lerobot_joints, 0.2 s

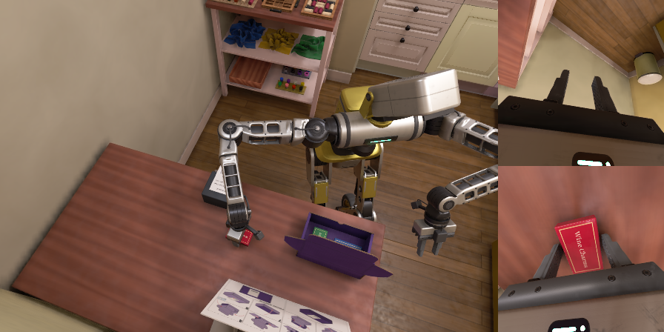R joints 71 100 -79 103 -89 82 -58, 306 -524 873, -1 0 -100, 88 -48 0, 68. L joints 113 31 -107 114 -105 74 -95, 475 83 975, 50 -1 -86, 2 100 0, 40. Torso joints 357. Base. Camera 722 -508 2059, -51 4 -86, 12 99 -3
{"right_j1.pos": 70.6, "right_j2.pos": 99.7, "right_j3.pos": -78.9, "right_j4.pos": 102.7, "right_j5.pos": -88.8, "right_j6.pos": 81.9, "right_j7.pos": -58.0, "right_grip.pos": 62, "left_j1.pos": 112.7, "left_j2.pos": 31.2, "left_j3.pos": -106.5, "left_j4.pos": 114.2, "left_j5.pos": -104.6, "left_j6.pos": 73.5, "left_j7.pos": -94.9, "left_grip.pos": 36, "t1.pos": 356.9, "forward.pos": 0.0, "left.pos": 0.0, "turn_left.pos": 0.0}

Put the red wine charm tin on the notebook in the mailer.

{"right_j1.pos": 70.6, "right_j2.pos": 99.7, "right_j3.pos": -78.9, "right_j4.pos": 102.7, "right_j5.pos": -88.9, "right_j6.pos": 81.8, "right_j7.pos": -58.0, "right_grip.pos": 59, "left_j1.pos": 112.7, "left_j2.pos": 31.2, "left_j3.pos": -106.5, "left_j4.pos": 114.3, "left_j5.pos": -104.5, "left_j6.pos": 73.5, "left_j7.pos": -94.9, "left_grip.pos": 36, "t1.pos": 356.8, "forward.pos": -0.1, "left.pos": 0.0, "turn_left.pos": 0.0}
